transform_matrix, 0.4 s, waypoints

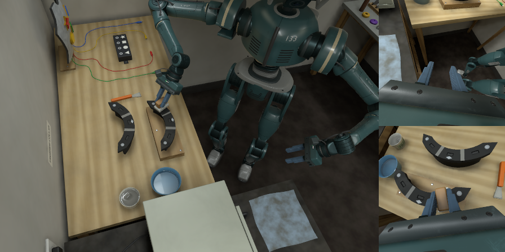R 430 -349 132, 58 -16 -80, -29 -96 -2, 24. L 411 241 126, 18 -69 -70, -97 -24 -1, 40. Base. Camera 1140 83 1139, -54 -21 -82, -45 89 6
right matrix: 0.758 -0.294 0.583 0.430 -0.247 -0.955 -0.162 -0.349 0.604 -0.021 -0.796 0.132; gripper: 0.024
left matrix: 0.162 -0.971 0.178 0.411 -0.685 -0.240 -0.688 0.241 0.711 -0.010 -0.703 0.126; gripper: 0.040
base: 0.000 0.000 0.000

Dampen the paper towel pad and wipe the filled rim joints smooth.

right matrix: 0.765 -0.289 0.576 0.433 -0.241 -0.957 -0.160 -0.352 0.598 -0.016 -0.802 0.109; gripper: 0.000
left matrix: 0.160 -0.971 0.180 0.411 -0.685 -0.240 -0.688 0.241 0.711 -0.013 -0.703 0.126
